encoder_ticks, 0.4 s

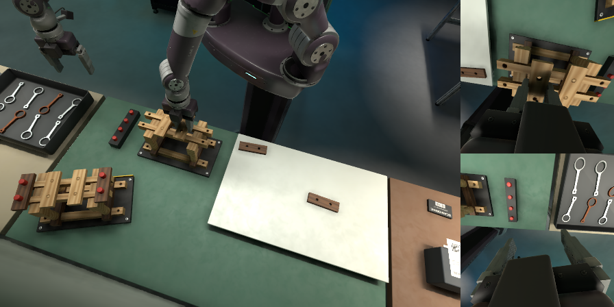R joints 25 48 3 79 0 51 -64, 510 -397 224, 0 0 -100, 64 -77 0, 94. L joints -32 35 19 102 0 24 57, 386 -12 147, 0 0 -100, 43 -90 0, 35. Torso joints 878. Base. Camera 650 388 819, -38 -28 -88, -67 74 5
2329,2589,2080,2945,2047,2625,1316,94,1688,2446,2268,3209,2050,2316,2693,35,878,0,0,2048

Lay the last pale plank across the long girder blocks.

2329,2589,2080,2945,2047,2625,1316,94,1686,2465,2278,3201,2046,2295,2695,27,878,0,0,2048
